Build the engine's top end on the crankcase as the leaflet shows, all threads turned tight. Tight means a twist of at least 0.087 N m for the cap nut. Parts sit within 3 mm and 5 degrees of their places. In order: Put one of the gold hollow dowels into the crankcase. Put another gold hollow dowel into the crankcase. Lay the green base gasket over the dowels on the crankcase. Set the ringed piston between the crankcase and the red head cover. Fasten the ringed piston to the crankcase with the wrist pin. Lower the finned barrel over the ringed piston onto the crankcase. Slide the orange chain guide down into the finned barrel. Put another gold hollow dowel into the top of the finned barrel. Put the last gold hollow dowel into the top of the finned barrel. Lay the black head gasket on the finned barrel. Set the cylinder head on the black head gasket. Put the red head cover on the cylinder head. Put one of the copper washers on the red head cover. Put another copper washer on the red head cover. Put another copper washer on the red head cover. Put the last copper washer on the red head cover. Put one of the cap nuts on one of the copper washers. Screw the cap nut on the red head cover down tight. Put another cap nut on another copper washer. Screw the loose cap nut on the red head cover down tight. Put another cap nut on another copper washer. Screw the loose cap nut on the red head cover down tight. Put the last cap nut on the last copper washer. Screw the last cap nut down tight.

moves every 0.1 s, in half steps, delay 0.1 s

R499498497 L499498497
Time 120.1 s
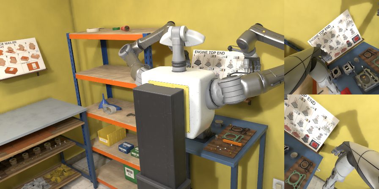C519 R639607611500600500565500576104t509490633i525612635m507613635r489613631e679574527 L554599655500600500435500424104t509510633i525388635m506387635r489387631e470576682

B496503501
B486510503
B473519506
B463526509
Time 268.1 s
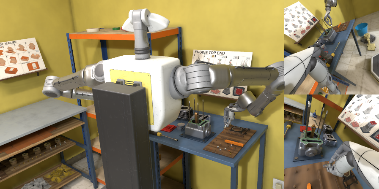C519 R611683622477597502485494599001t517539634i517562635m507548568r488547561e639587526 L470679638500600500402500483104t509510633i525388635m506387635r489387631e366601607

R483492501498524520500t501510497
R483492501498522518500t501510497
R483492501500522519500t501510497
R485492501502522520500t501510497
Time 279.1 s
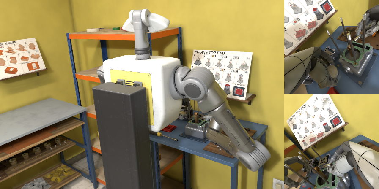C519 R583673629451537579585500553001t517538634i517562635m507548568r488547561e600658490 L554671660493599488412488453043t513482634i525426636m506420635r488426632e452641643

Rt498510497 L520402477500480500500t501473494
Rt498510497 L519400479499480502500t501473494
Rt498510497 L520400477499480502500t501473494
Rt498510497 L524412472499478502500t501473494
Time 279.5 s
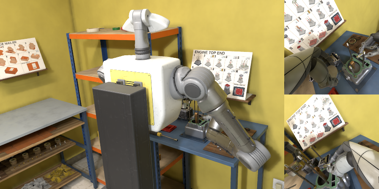C519 R583673629451537579585500553001t517538634i517562635m507548568r488547561e600658490 L559650655495599487421488440043t513482634i525426636m506420635r489426632e463635646

Rt498510497 L531428464499480502500t501473494e569466514
Rt498510497 L543452453500482500500t500473494e561454518
Rt498510497 L551476445500482500500t500473494e557450519
Rt498510497 L542490455500486500500t500473494e543454516
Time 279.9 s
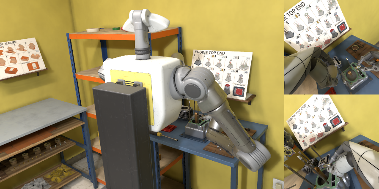C519 R583673629451537579585500553001t517538634i517562635m507548568r488547561e600658490 L567637647497599486431488429043t513482634i525426636m506420635r489426632e476627650

Rt498510497 L524496470500492500500t500473494e525464514
Rt498510497 L511498485500496500500t500473494e510472514
Rt498510497 L502498492t500473494r500506498e503478511
Rt498510497 L499496496t500473494e499482510
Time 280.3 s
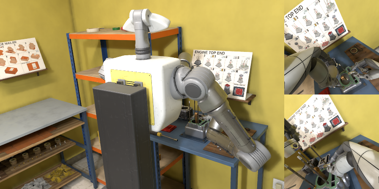C519 R583673629451537579585500553001t517538634i517562635m507548568r488547561e600658490 L573637641497599486435488425043t513482634i525426636m506420635r489426632e480620653

Rt498510497 Lt500473494e497484510
Rt498510497 Lt500473494r501505499
Rt498510497 Lt500473494
Rt498510497 Lt500473494
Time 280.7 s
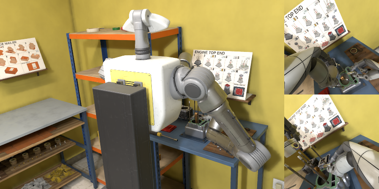C519 R583673629451537579585500553001t517538634i517562635m507548568r488547561e600658490 L573637641497599486435488425043t513482634i525426636m506420635r488426631e479618654

Rt498510497 Lt500473494
Rt498510497 L498500499t500473494
Rt498510497 L501512498503500499500t499473494
Rt498510497 L501526496504502495500t499473494
Rt498510497 L499536497t499473494
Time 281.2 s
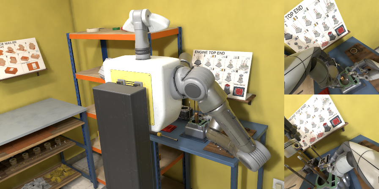C519 R583673629451537579585500553001t517538634i517562635m507548568r488547561e600658490 L573639641498599487435489425043t513482634i525426636m506420635r489426632e478620653

Rt498510497 L497542497t499473494
Rt498510497 L499542497t499473494
Rt498510497 L498542499t499473494
Rt498510497 L498544499t499473494e487516494
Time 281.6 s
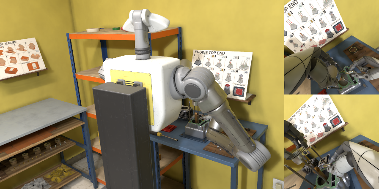C519 R583673629451537579585500553001t517538634i517562635m507548568r488547561e600658490 L573648641499599488434490425043t513482634i525426636m506420635r489426632e475625651

Rt498510497 L498542499t499473494
Rt498510497 L496536499t499473494
Rt498510497 L496526499t499473494
Rt498510497 L499516497t499473494
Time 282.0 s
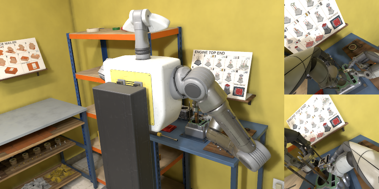C519 R583673629451537579585500553001t517538634i517562635m507548568r488547561e600658490 L573657641499599488434490425043t513482634i525426636m506420635r489426632e473629650

Rt498510497 L499508497t499473494
Rt498510497 Lt499473494
Rt498510497 Lt499473494
Rt498510497 Lt499473494
